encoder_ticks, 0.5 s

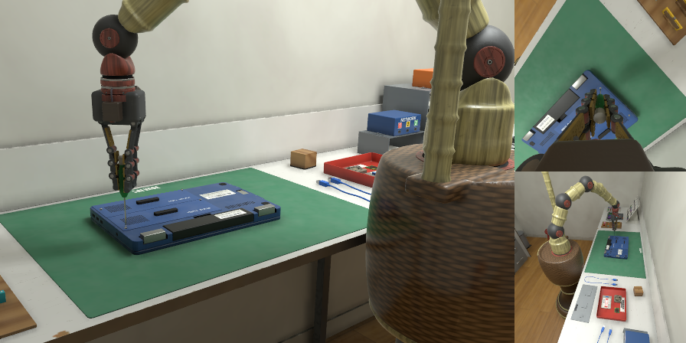R joints -50 32 28 71 0 49 -85, 466 518 136, 0 -1 -100, 71 71 -1, 13. Torso joints 260. Base. Camera -498 965 448, 74 -61 -27, -63 -78 2
1479,2411,2364,2857,2043,2609,1086,13,260,0,0,2048

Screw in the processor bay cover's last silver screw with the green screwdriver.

1480,2414,2367,2858,2048,2602,870,1,260,0,0,2048
